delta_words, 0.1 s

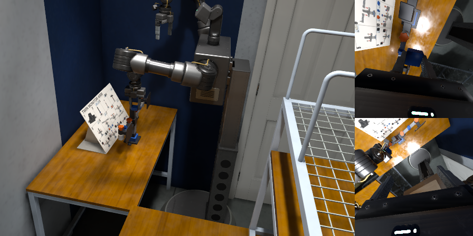R -37 532 1822, 0 100 0, 53 0 85, 110. L -177 921 1678, 0 100 0, 99 0 -14, 37. Base. Camera 2013, 4 50 86, 100 -7 0

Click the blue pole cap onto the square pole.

R right 0 L left 16 down 2 away 64 cw 1 close 10 B500500500
